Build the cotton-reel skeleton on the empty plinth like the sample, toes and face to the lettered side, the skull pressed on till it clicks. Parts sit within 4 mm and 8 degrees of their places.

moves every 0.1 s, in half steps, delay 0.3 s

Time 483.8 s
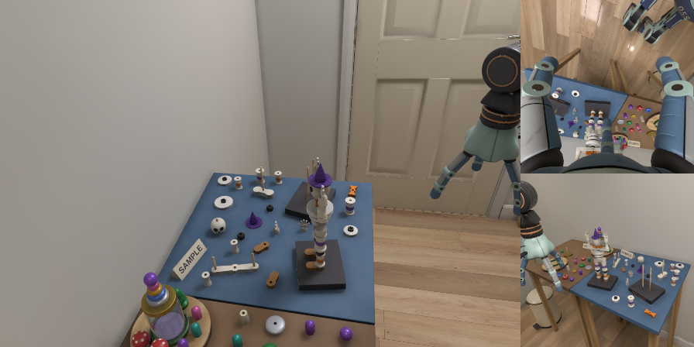C536 R598623398500600500457500410142t500418647i571541647m429541647e637526328

hold
B501499500
B503496501
B505492503
B508488505
B511484506
B514481507
B517478509
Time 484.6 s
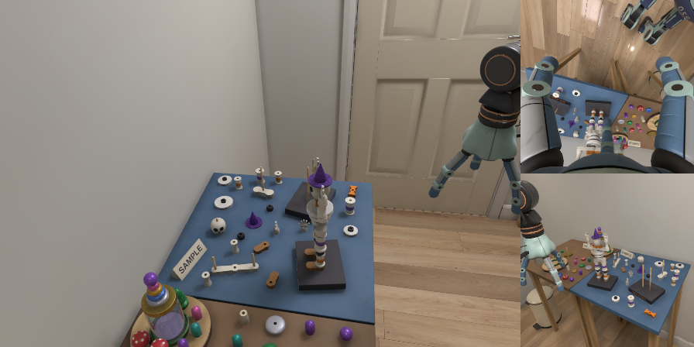C536 R597623400501600500458500409142t500418647i571541647m429541647e636526332

B519475510
B520471511
B522469511
B524467512
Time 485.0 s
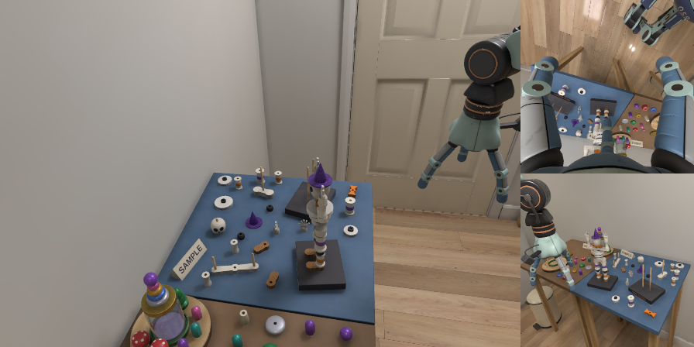C536 R593623409500600500460500408142t500418647i571541647m429541647e634526343

B526465513
B526464514
B527463515
B527463514
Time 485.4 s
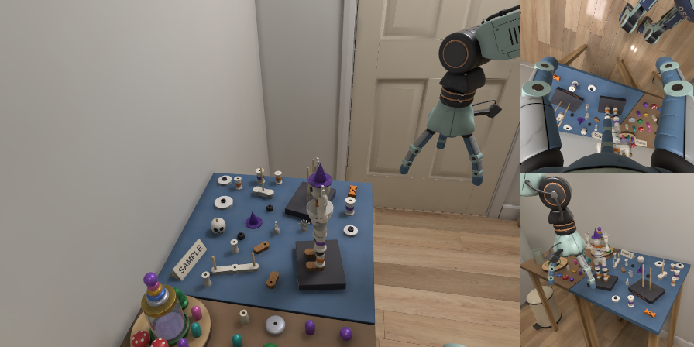C536 R587623424500600500463500407142t500418647i571541647m429541647e630526360

B527462514
B527462514
B527463514
B527464514
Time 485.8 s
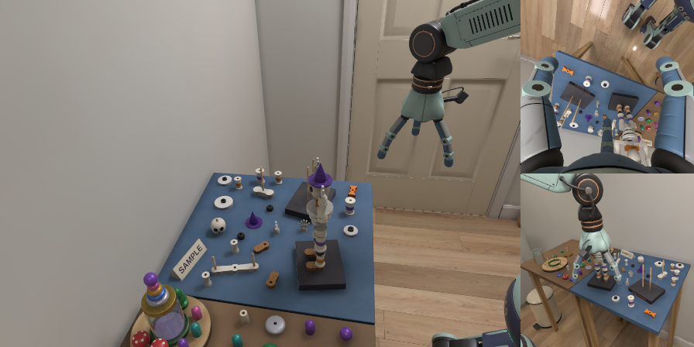C536 R578623442501600500467500405142t500418647i571541647m429541647e624526379

B526466514
B524467513
B522470511
B520472510
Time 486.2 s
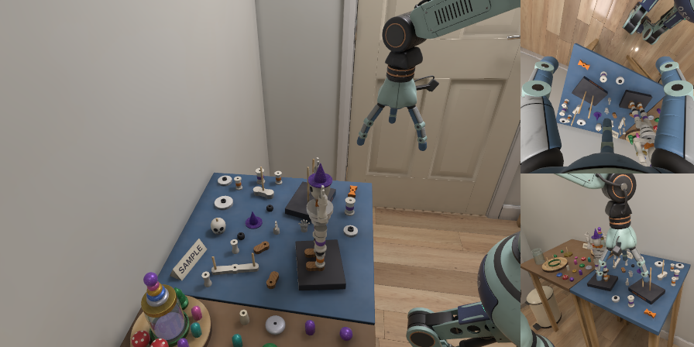C536 R569623458501600500472500404142t500418647i571541647m429541647e618526398

B518475510
B516477509
B514481507
B511485506
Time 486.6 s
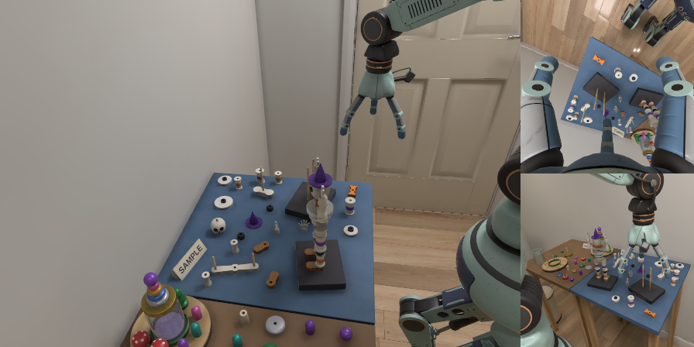C536 R562623472501600500475500403142t500418647i571541647m429541647e613526412

B508488504
B505492503
B503496501
hold
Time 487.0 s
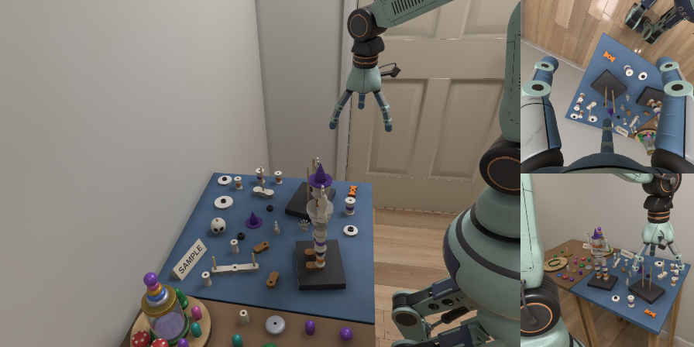C536 R557623479501600500477500403142t500418647i571541647m429541647e609526420

hold
hold
hold
hold
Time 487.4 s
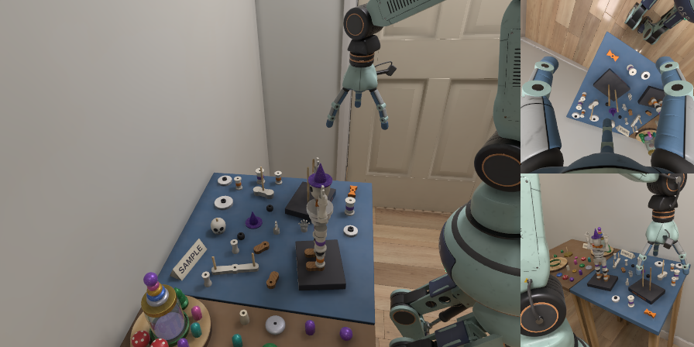C536 R556623481501600500477500403142t500418647i571541647m429541647e609526421

hold
R484504497500498500500t500507500i494497500m506497500
R466510491500494500500t500512500i490494500m510494500
R437520485500488500500t500511500i490494500m510494500
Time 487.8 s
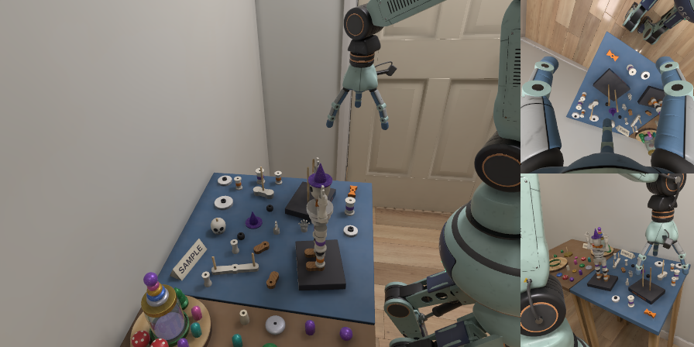C536 R556623481501600500477500403142t500418647i571541647m429541647e609526421

R415528479500484502500t500509499i491495499m509495499
R403530478502482502500t500506500i491495500m509495500
R399530476502482502500t500505500i490495500m510495500
R399530476500482502500t500505500i490494500m510494500
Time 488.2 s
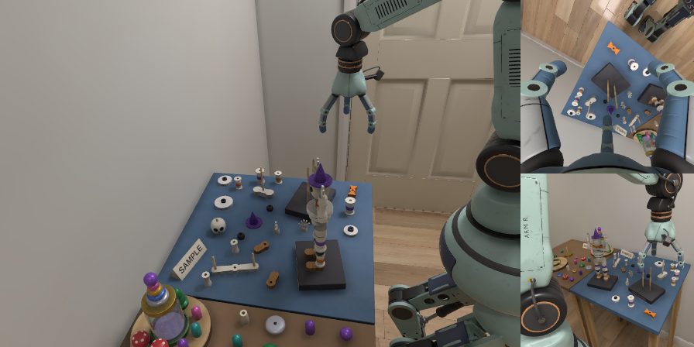C536 R543627478501600500485500401121t500431647i559534647m441534647e603528426

R399532474500482504500t500507500i490494500m510494500
R401534472500482504500t500508500i490494500m510494500
R403534466500480504500t500508500i490494500m510494500
R406536458500478504500t500508500i490494500m510494500
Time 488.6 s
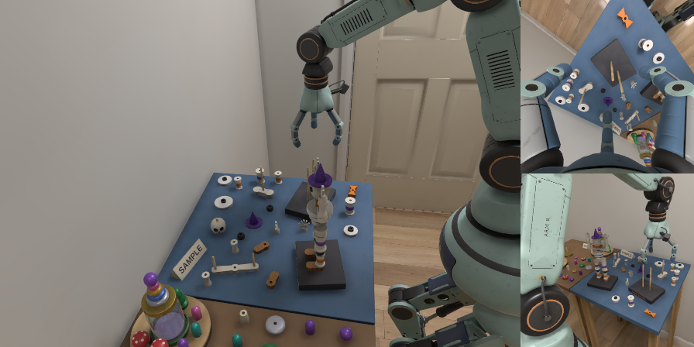C536 R521634473500600501499501400098t500438647i548528647m452528647e589533433

R414536447502478504500t500508500i490494500m510494500
R423538435502478502500t500509500i489494500m511494500
R435540425500478502500t500511500i489494500m511494500
R449540416500478504500t500512500i490494500m510494500
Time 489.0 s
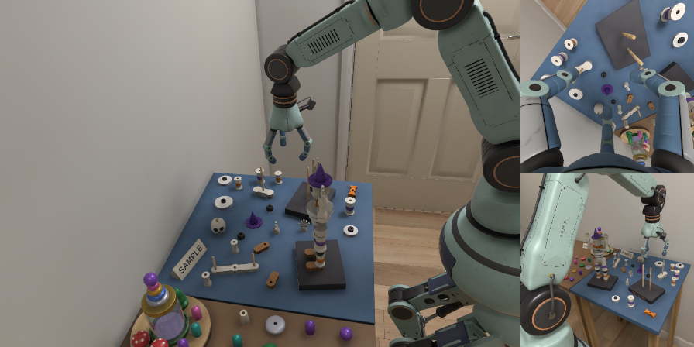C536 R501641464498600502515502401074t500448647i536521647m464521647e575541434

R462538407500478504500t500512500i495497500m505497500
R478536401500478502500t500512500i497498500m503498500
R490534398500478502500t500503499i495497498m505497498
R500532398500480502500t500512496i482490492m518490492
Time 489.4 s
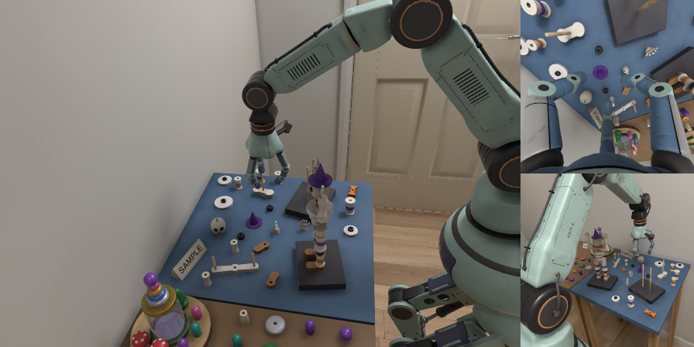C536 R489650446497600503531503405048t500462647i525514647m475514647e566546430

R506532400500482502500t500504499i496497498m504497498
R508532398500482502500t500514496i487492494m513492494
R508530398500482502500t500500502i510506504m490506504
R508530396500482502500
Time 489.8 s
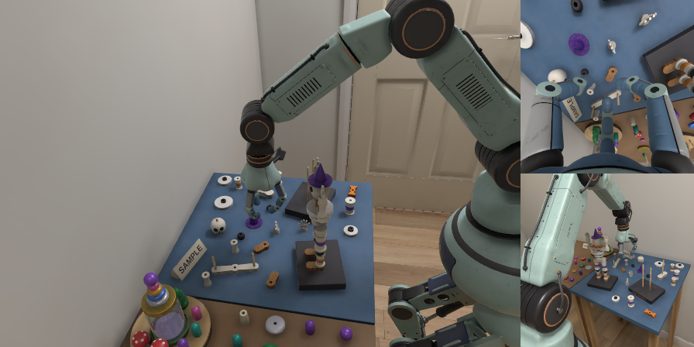C536 R488657424495600503546505411023t500473644i514508642m486508643e564547422

R510532402500482500500t500495503
R509538418500486500500i505503502
R505544438500488502500
R503540464
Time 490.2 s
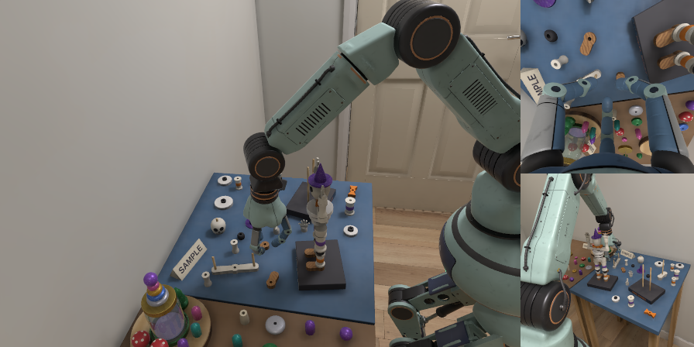C536 R490664401494600503557506418035t500474646i522513646m478513646e561549413

R501528486
R500514498
hold
hold
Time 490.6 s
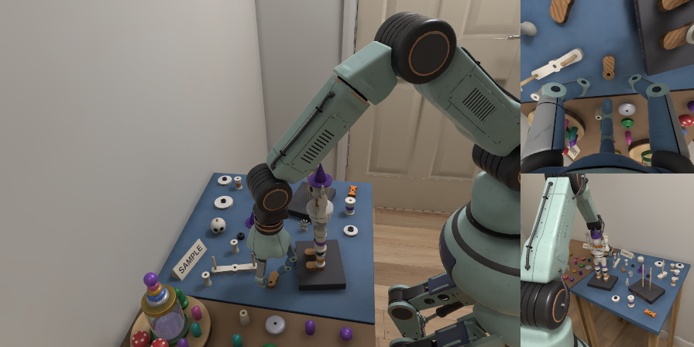C536 R490672392493600503562506421038t500473647i524514647m476514646e558553408

R500500502
hold
hold
hold
hold
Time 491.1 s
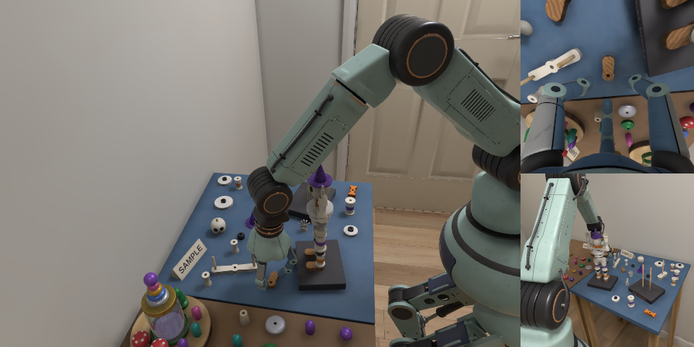C536 R490673393493600503561506421038t500473647i524514647m476514646e558553408

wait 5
R500514502
R502532504
R502544506
R502548506
R502538504
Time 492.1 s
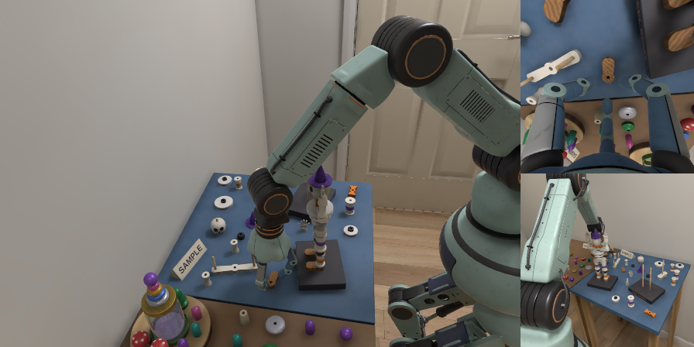C536 R490676393493600503562506421038t500473647i524514647m476514646e556555408

R502522502
R500518500
R498516500500500500500t500505500i499499502m504498501
Rm504499501
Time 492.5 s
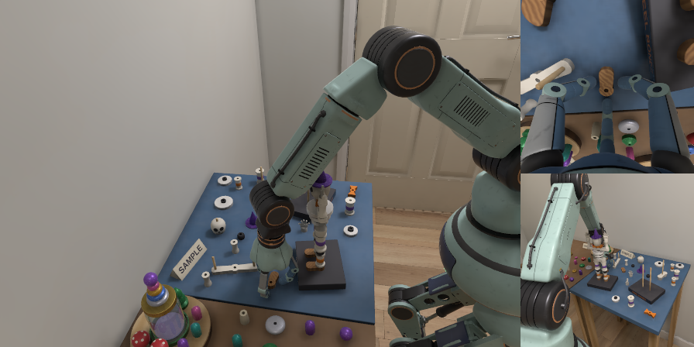C536 R491682394494600503562506421037t500473647i522513645m476513646e553558408

Rt500505500m504498501
Rt500505500i498499501m505498500
Rt500505500i497499501m505497500
Rt500505500m505498500
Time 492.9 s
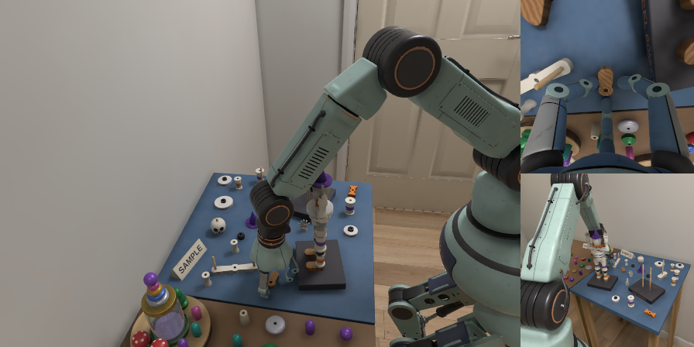C536 R491682394494600502562505421033t500478647i523512646m477513647e553558408

Rt500505500i501502501m505498500
Rt500505500m505498500
Rt500505500
Rt500506500i503502502m503498501
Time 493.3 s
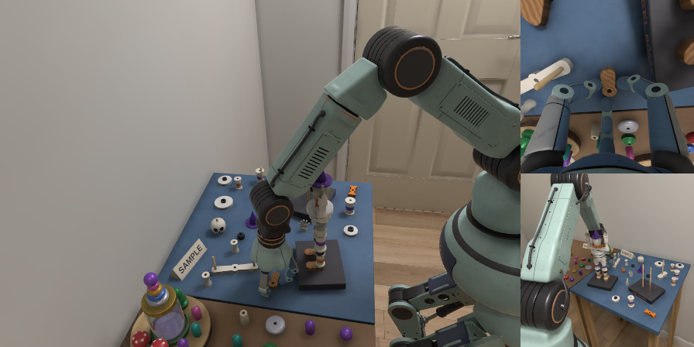C536 R491682394494600502562505421025t500484647i521512645m482511646e553558408

Rt500501500m503497501
Rm503497500
Rt500499499m504497500
Rm504497500
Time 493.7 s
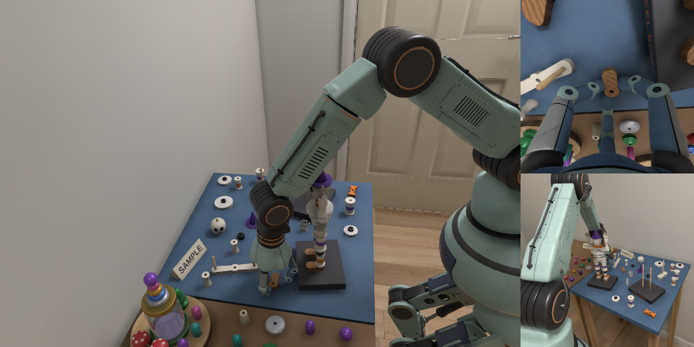C536 R490682394493600502562506421021t500488647i521513645m485509647e553558408

Rt500501499m500499500
Rt500505498i498499500m503498498
Rt500506498i497499500m503498498
hold
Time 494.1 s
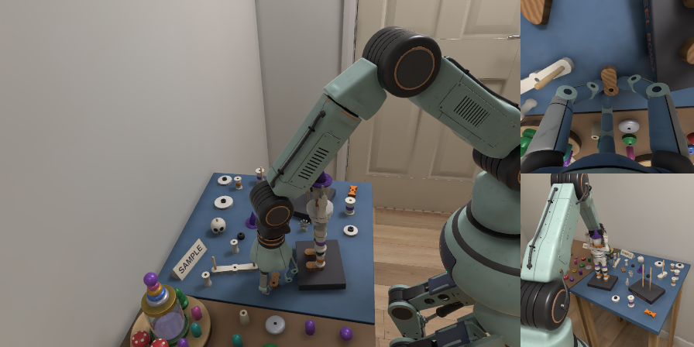C536 R491683394494600502562506421018t500486647i521512645m488506646e553558408

Rt500504499
Rt500503499m503499499
Ri499497501
Rt500502499i499498500
Rt500501500i500499500m501500500
Rt500499500i501501500m499501500
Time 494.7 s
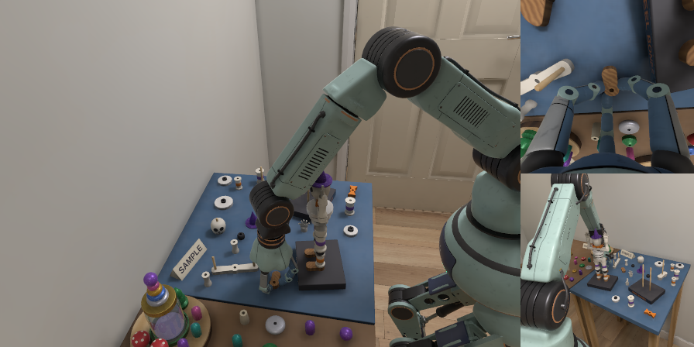C536 R491683394494600503562506421016t500489646i521513644m489506645e553558408

Rt500496500i503502500m497502500
Rt500494500i505503500m495503500
Rt500482501i512506503m487507502
Rt500480502i515508504m485509503
Rt500480502i518509505m484509503
Rt500486501i519510505m485509503
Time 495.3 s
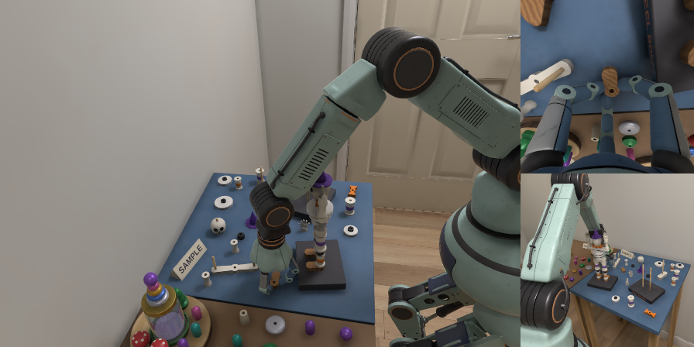C536 R491683394493600503562506421021t500485644i521513642m487507644e553558408

Rt500499501i505502505m493504503
Ri502500504m498501502
Ri501500503m501500501
Rt500505500i500500503m501500501
